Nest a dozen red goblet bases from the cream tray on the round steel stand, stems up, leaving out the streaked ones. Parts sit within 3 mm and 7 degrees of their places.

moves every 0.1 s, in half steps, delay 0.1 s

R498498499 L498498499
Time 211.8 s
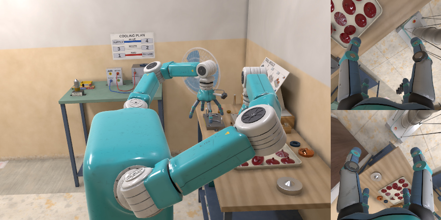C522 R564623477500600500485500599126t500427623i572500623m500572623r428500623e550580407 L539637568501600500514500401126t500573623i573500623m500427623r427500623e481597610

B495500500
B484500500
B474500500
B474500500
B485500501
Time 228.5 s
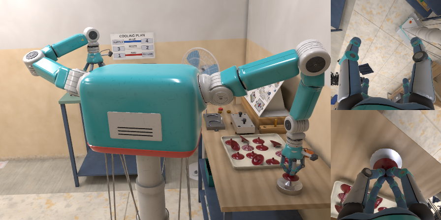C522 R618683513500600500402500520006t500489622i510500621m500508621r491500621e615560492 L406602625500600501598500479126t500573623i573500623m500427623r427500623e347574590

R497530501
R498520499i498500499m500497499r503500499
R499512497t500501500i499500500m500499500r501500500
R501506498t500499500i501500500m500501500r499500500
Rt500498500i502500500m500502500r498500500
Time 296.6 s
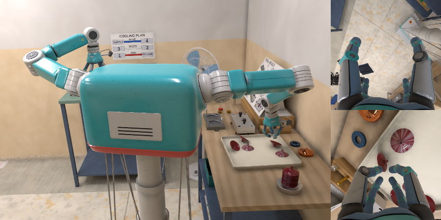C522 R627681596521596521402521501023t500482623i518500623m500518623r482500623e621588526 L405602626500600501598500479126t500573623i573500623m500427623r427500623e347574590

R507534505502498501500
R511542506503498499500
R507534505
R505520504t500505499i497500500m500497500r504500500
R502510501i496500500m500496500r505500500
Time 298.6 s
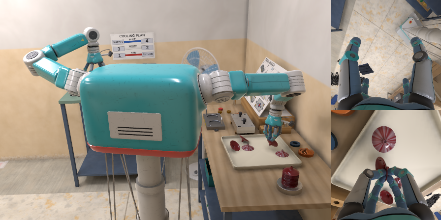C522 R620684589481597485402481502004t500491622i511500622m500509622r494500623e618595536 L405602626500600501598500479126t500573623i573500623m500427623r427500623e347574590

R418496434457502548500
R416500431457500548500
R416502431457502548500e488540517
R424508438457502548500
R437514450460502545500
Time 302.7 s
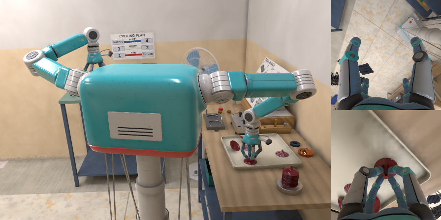C522 R592694566500600500400500503019t500484623i516500623m500516623r484500623e621592522 L405602626500600501598500479126t500573623i573500623m500427623r427500623e347574590

R499504497t500505500i495500500m500494500r506500500
R499504497498500499500t500506499i500500499m500499499r501500499
Rt500504498i494500497m500494497r506500497
R501506498t500506496i490500495m500490494r511500494
Rm500489495r510500495
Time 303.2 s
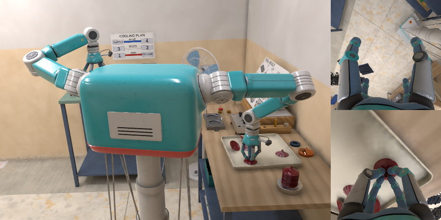C522 R591694566500600500400500503012t500489623i514500623m500514623r487500623e621592522 L405602625500600501598500479126t500573623i573500623m500427623r427500623e347574590

R499502497
R499484497t500504498
R502460494
R508426484500502500500
R514404467500504500500t500505497m500495497
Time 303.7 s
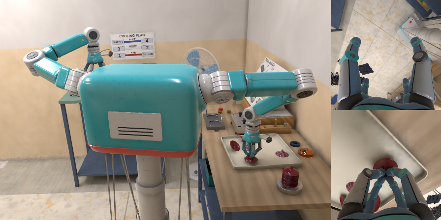C522 R592689566500600499400500504006t500490622i510500621m500509621r491500621e622590520 L406602626500600501598500479126t500573623i573500623m500427623r427500623e347574590

R526408439500506500500
R540424414500508500500t500506497i493500497m500493496r507500497
R548444398500508500500t500504498i494500497m500495497r505500497
R549458388500510500500
R550468386499510502500
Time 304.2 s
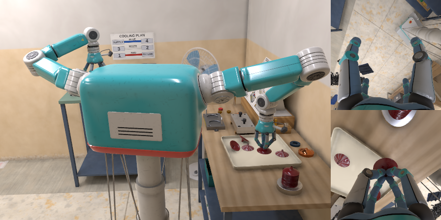C522 R603667542501600500401501511005t500490622i510500622m500509621r491500621e616561494 L405602625500600501598500479126t500573623i573500623m500427623r427500623e347574590

R551476389499508502500r505500498e449434430
R552482391500508500500e451446442
R547486400500508500500e457458459
R536496426500506500500
R520506456500504500500
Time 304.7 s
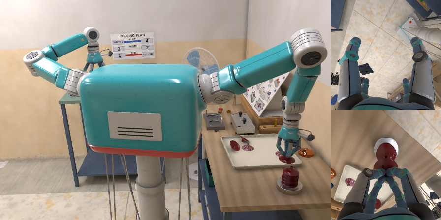C522 R616663517500600500402500519005t500490622i510500621m500509621r491500621e605549481 L405602625500600501598500479126t500573623i573500623m500427623r427500623e347574590

R509508480
R502508494
hold
R500500500
hold
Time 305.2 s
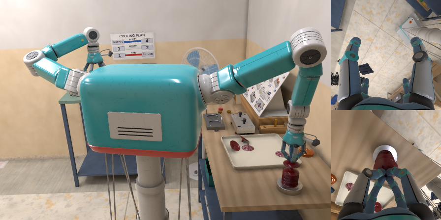C522 R617666513500600500402500520005t500490622i510500621m500509621r491500621e605548481 L405602625500600501598500479126t500573623i573500623m500427623r427500623e347574590

hold
R503512499
R503528499498500499500
R500532500
R500526500i496500498m500496498r504500498
R500514500t500501499i499500499m500499499r501500499
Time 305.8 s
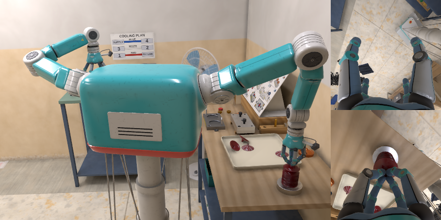C522 R618671513500600499402500520005t500490622i510500621m500509621r491500621e609553484 L406602625500600501598500479126t500573623i573500623m500427623r427500623e347574590

R500506500t500499500i501500500m500501500r499500500
Rt500498500i502500500m500502500r498500500
Rt500497500i503500500m500503500r497500500
Rr497500500
Rt500497501m500503501r497500501
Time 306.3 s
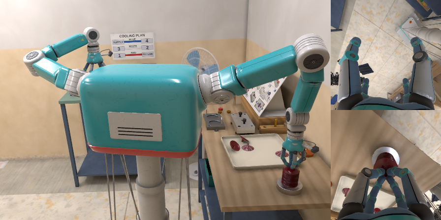C522 R618673513500600499402500520009t500488622i512500622m500511621r490500621e610554485 L405602625500600501598500479126t500573623i573500623m500427623r427500623e347574590

R499496497t500496500i504500501m500505501r495500501
R498482499501504498500t500496501m500505502r495500502
R500470506501512496500t500497500i504500501m500505501r495500501
R498484540500528494500i503500501
R494506574500544489500
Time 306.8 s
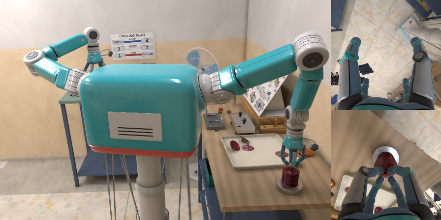C522 R618669515502600499404502527021t500482623i517500622m500517623r483500623e609552484 L405602625500600501598500479126t500573623i573500623m500427623r427500623e347574590

R490526597500550487500t500499500
R488540608500552487500
R476538613500550487500
R463530612500546487500
R453516611500542487500e525570594
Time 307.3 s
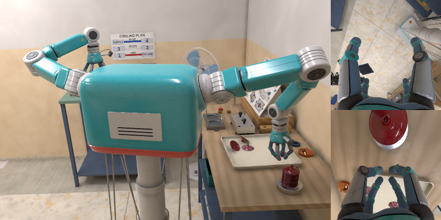C522 R613678542512599495426512566023t500481623i518500623m500518623r482500623e620571502 L405602625500600501598500479126t500573623i573500623m500427623r427500623e347574590

R443506609500540489500
R438496605501536492500
R431490601501532492500
R428484599501530492500
R426482597500528494500
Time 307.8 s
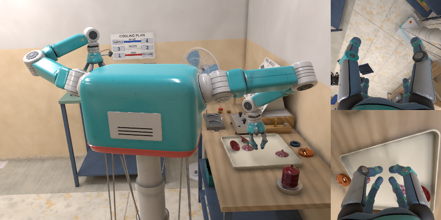C522 R596679571519598490454518587023t500481623i518500623m500518623r482500623e620587530 L405602625500600501598500479126t500573623i573500623m500427623r427500623e347574590

R427484595500526494500e463534608
R429486595501528492500e455526607
R432492594501530492500
R434502587501530492500
R455512558500522494500
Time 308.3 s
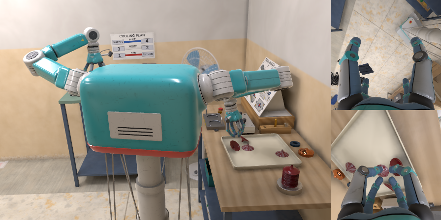C522 R576676597522596484480520596023t500481623i518500623m500518623r482500623e606596558 L405602626500600501598500479126t500573623i573500623m500427623r427500623e347574590

R482518525501514496500
R495516507503508499500
R499510502502504501500
hold
R500498500500500500500
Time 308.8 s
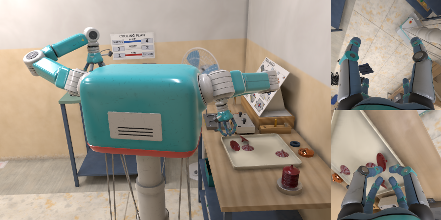C522 R572680603522596482491520598023t500481623i518500623m500518623r482500623e602599562 L405602625500600501598500479126t500573623i573500623m500427623r427500623e347574590

hold
hold
R499498497
hold
hold
R499498497
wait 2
R502508494
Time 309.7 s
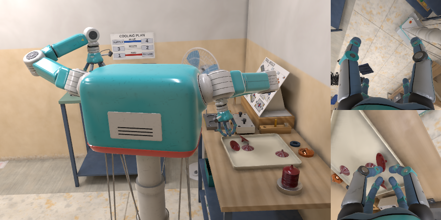C522 R572680603522596482491520598023t500481623i518500623m500518623r482500623e602600562 L405602626500600501598500479126t500573623i573500623m500427623r427500623e347574590

R505520491
R510534491500498500500
R510540489
R508534490
R506522494t500503500i496500500m500497500r503500500
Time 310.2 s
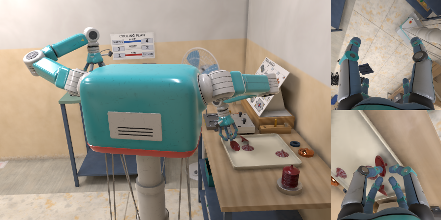C522 R574688601523596482490520597023t500481623i518500623m500518623r482500623e602604561 L405602626500600501598500479126t500573623i573500623m500427623r427500623e347574590

R503510497t500504500m500496500r504500500
R501504496i495500500
Rt500504500i495500500m500496500r504500500
Rt500504500i495500500m500496500r504500500
Rt500504500i495500500m500496500r504500500
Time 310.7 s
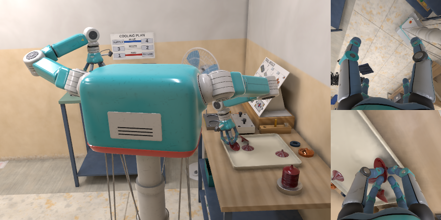C522 R575691601523596482490520597014t500486623i513500623m500514623r486500623e602605560 L405602626500600501598500479126t500573623i573500623m500427623r427500623e347574590

Rt500499500i499500500m500496500r505500500
Rm500495500r505500500
Rm500495500r505500500
Rt500501500i497500499m500499499r501500499
Rt500505498i491500496m500494496r507500496
